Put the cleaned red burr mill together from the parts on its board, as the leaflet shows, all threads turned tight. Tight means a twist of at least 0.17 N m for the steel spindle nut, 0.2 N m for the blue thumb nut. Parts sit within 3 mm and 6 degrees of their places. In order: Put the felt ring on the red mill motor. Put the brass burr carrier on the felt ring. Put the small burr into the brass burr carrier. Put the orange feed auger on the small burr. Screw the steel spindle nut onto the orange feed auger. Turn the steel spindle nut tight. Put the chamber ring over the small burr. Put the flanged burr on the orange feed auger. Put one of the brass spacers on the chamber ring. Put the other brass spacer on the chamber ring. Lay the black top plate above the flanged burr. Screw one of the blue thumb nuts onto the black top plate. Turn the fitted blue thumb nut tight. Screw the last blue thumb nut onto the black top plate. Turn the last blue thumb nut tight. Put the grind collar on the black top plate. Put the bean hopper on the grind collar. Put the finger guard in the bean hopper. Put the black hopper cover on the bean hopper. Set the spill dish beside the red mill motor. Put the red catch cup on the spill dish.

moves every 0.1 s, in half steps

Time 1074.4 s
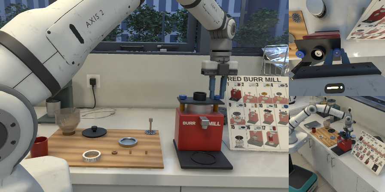C512 R565540431501600500600499493025e502459367

R499500498501604502500
R499500498501604502500
R499500498501604502500
R499500498501604502500
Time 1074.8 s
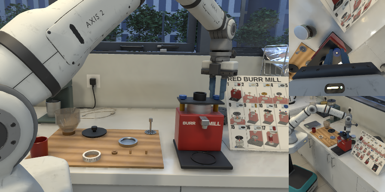C512 R565540431501600500566499425025e502459367

R499500498501606502500
R499500498501604502500
R499500498503604500500
R499500498503604500500
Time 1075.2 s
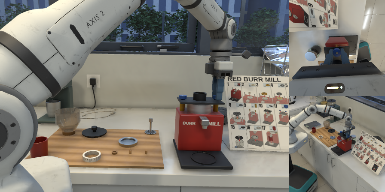C512 R565540430500600499494499400025e502459367

R499500498503604500500
R499500498503602500500
R499500498503602500500
R499500498500604500500
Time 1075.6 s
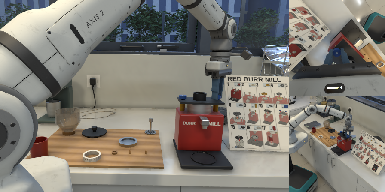C512 R565540430500600500426500433024e502459367

R499500498500604500500
R499500498500604500500
R499500498501604502500
R499500498501602502500
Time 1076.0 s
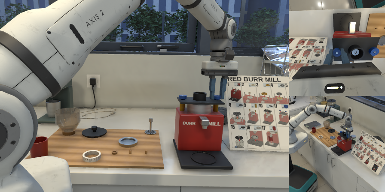C512 R565540430500600500400500505024e502459367

R499500498501596502510
R499500498500560500508
R500500500500522500500
hold
